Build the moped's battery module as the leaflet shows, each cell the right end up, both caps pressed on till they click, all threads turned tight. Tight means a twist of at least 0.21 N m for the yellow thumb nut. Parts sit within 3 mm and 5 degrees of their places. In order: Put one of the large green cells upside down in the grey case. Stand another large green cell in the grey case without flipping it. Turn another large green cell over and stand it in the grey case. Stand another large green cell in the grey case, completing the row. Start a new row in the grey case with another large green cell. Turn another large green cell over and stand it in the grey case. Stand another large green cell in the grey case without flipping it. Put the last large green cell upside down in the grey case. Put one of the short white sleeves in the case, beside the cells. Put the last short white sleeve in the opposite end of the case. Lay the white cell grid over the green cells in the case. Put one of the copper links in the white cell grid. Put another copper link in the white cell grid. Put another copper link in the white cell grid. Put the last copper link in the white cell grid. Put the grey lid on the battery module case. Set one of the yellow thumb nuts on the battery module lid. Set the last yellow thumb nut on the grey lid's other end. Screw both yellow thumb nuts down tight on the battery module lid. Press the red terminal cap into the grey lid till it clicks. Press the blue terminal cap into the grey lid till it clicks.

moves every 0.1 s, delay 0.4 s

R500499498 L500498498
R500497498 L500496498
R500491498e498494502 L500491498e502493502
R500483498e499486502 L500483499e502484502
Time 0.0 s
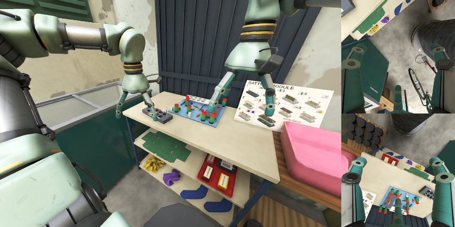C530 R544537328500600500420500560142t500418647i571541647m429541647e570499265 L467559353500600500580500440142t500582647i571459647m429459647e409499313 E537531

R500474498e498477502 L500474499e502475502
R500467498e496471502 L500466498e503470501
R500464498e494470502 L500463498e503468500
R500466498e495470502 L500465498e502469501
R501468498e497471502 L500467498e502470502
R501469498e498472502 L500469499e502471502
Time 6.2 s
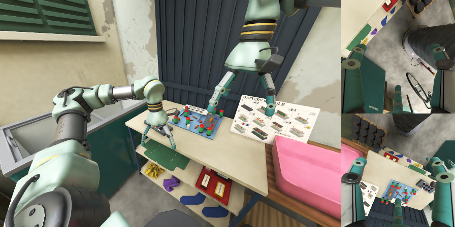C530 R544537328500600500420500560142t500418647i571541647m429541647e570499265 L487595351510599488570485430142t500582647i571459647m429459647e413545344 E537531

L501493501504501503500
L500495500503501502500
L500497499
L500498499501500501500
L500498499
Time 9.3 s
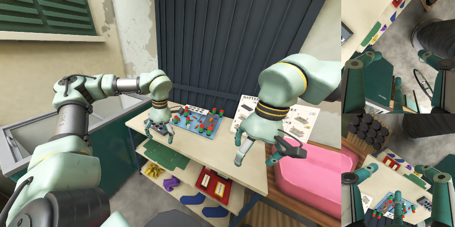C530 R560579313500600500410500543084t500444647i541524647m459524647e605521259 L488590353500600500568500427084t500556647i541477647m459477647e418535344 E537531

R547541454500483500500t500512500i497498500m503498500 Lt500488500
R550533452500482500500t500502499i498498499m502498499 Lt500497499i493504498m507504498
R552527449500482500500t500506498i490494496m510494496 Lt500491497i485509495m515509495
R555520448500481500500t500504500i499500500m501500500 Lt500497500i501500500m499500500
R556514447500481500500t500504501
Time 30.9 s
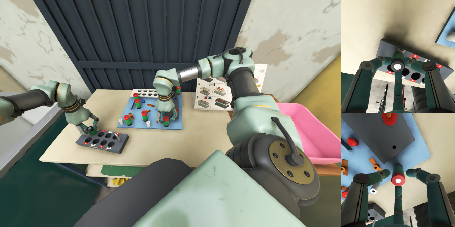C547 R491626358500600500538500408042t500471646i526514646m475515647e559547357 L392627340499600500573501568026t500520647i520488646m483490646e396545272 E463547

Rt500515494i482490491m517490491 Lt500504500i503498500m496498500
Rt500523488i472484482m528484482 Lt500505499i504498499m495497500
Rt500524487i470482479m529483480 Li502499500
Ri471483480
Rm528484481 Li499500500
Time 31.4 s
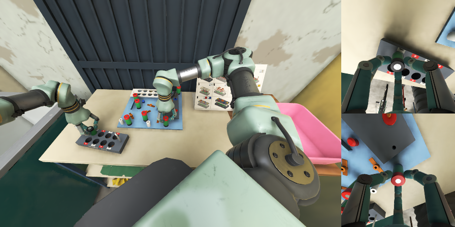C547 R491626358500600500538500408028t500478646i519511646m481511646e559547357 L392627340499600500573501568032t500524647i523487647m481489646e396545272 E463547

R499496498 L500497498
R496488498 L500488498
R490479496 L500475498
R473472493e473482503 L500456495500499500500
R456470488e456483505 L499442489500497500500
R441470485e441483505 L496441474500491500500
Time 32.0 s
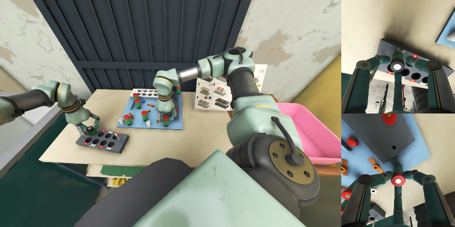C547 R491626358500600500538500408025t500479645i518511646m483510645e559547357 L392627340499600500573501568040t500528646i525485646m476486646e396545272 E463547

R434472483e432484502 L493448457500485500500
R431473482e432487499 L490461441500480499500
R431474482e429486494 L489470431500477499500
R431473482e430487490 L489476426500475499500
R432473483e431488486 L489479425500474500500
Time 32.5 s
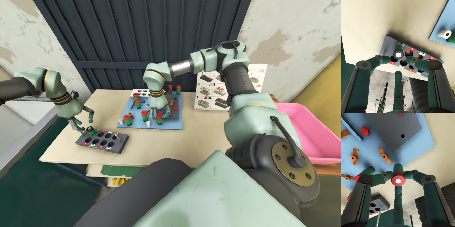C547 R480618356500600500538500408025t500479645i518511646m483510645e548542358 L391612337499600500571501570040t500528646i524485646m476486646e394534268 E463547

R432473483 L489480425500474500500
R432473483 L489480425500474499500e475487432
R432474483 L489480426500474499500e476495430
R431474483 L489480426499474499500e479500429
R431474483 L489480426499474500500e481507428
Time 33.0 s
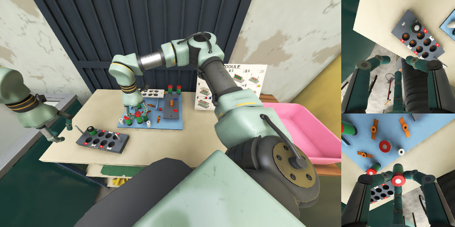C547 R454608350501600500538500408025t500479645i518511646m483510645e523536356 L388599313499600500548500588040t500528646i524485646m476486646e382519245 E463547

R433474483 L490480427499474500500e486509427
R435478484 L491480429499475500500e489514428
R439484485 L491481432500476500500e493517431
R452497488 L492483441499479500500e496518441
R469510492 L494486452499483500500e500513452
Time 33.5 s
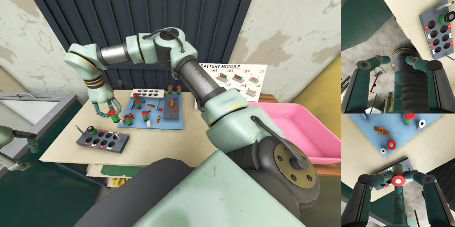C546 R427598344501600500538499408025t500479645i518511646m483510645e497532346 L383592285500600501514499599040t500528646i524485646m476486646e373515216 E463547

R485515496 L497490468499488500500
hold
hold
hold
hold
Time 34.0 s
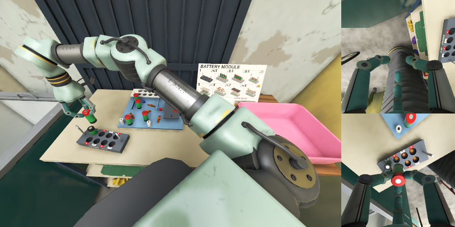C546 R404594339501600500538499408025t500479645i518511646m483510645e475534329 L380586260500600501483499599040t500528646i524485646m476486646e370521190 E463547

hold
Rt500523488i472482480m528485481
hold
R504498500 L502498501
R505498500
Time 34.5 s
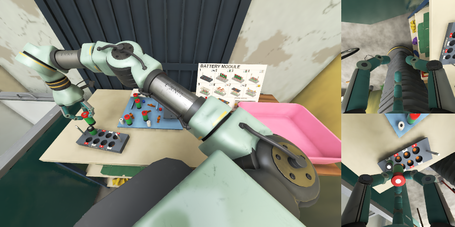C546 R403597338501600500538500408025t500479645i518511646m483510645e473536328 L379584255500600500477500597040t500528646i524485646m476486646e371522185 E463547

L503498501
hold
hold
hold
R502500500
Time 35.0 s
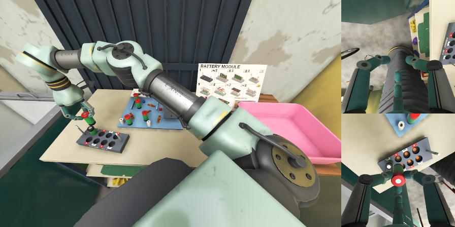C546 R403597339501600500538500408025t500479645i518510646m483510645e473536328 L379584255500600500477500597040t500528646i524485646m476486646e371522185 E463547

R502507500
R503517500
R503530499
R503540499501500500500
R502544500
R502543500
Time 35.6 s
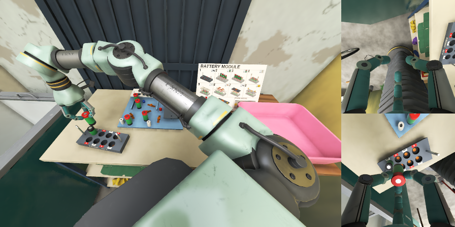C546 R403598339500600500538500408025t500479645i518510646m483510645e473536329 L379584256500600500477500597040t500528646i524485646m476486646e371522186 E463547

R502538499
R502533498
R502529499
R502526499
R503522500
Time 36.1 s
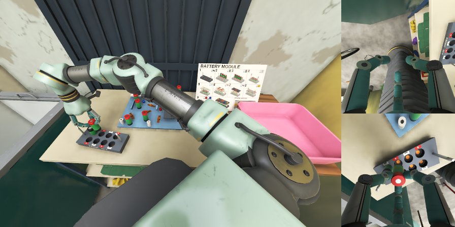C546 R403612339501600501538501408025t500479645i518510646m483510645e473545330 L379584256500600500477500597040t500528646i524485646m476486646e371522186 E463547

R503518499
hold
R502505499
hold
R502500499
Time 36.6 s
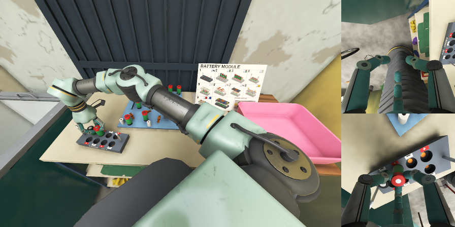C546 R403625339501600501538501408025t500479645i518510646m483510645e472552330 L379584256500600500477500597040t500528646i524485646m476486646e371522186 E463547

hold
hold
Rt500512495i484490492m515491493
Rt500499500i499500500m501500500
Rt500499500i501501500m499501500
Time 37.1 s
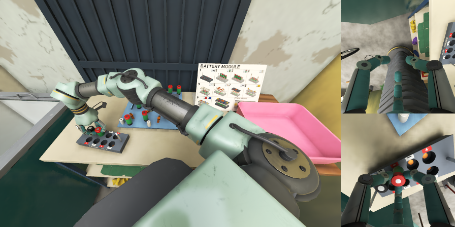C546 R403627339501600501538501408025t500479645i518510645m483510645e472554330 L379584256500600500477500597040t500528646i524485646m476486646e371522186 E463547

Rt500498500i502501500m498501500
Rt500497500i502501500m498501500
Rm498501500
hold
Ri502501500m498501500
R502492500t500499500m497501500
R502482500t500498501m497501501
R503466500
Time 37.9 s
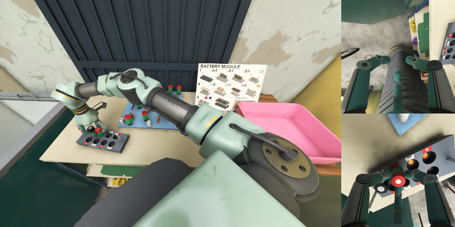C546 R403628339501600501538501408033t500475646i522512646m480512646e472555330 L379584256500600500477500597040t500528646i524485646m476486646e371522186 E463547

R506449501i501501501
R517445507i501501500m499501500
R534455516
R550474525
R561492532499500500500
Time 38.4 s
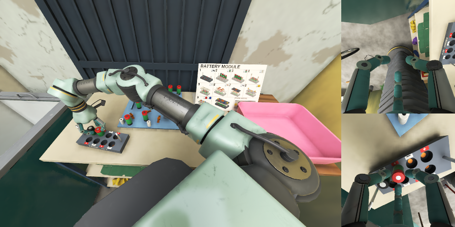C546 R403622339501600501538501408038t500473647i523513646m477513646e472552330 L379584256500600500477500597040t500528646i524485646m476486646e371522186 E463547

R566503534
R567508535
R567510534
R567511534
R568511534
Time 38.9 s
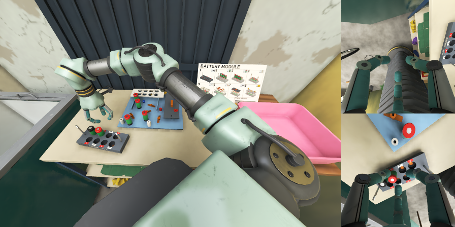C546 R418609347500600501538501408040t500472647i524514646m476514646e485540341 L379584256500600500477500597040t500528646i524485646m476486646e371522186 E463547

R568511535
R562510532499500500500
R551508526
R536506518
R521503510
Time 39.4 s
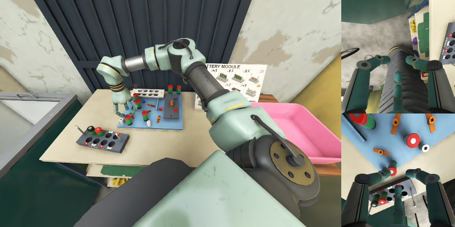C546 R443614361500600501538501408040t500472647i524514646m476514646e510540354 L379584255500600500477500597040t500528646i524485646m476486646e370522185 E463547

hold
hold
hold
hold
hold
